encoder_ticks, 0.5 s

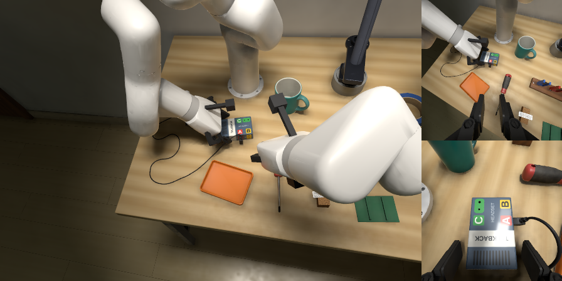R joints -19 29 -18 138 -145 -52 2, 263 -345 813, -19 54 -82, 95 32 0, 89. L joints 32 32 13 73 30 83 -112, 422 -166 1052, -47 -38 -79, -54 84 -8, 24. Camera 714 -129 1615, -43 -27 -86, -29 95 -15
1828,2376,1841,3619,402,1460,2070,89,2407,2416,2198,2873,2392,2990,778,24

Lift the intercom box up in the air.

1828,2376,1841,3619,402,1460,2070,47,2407,2417,2198,2873,2392,2990,778,24
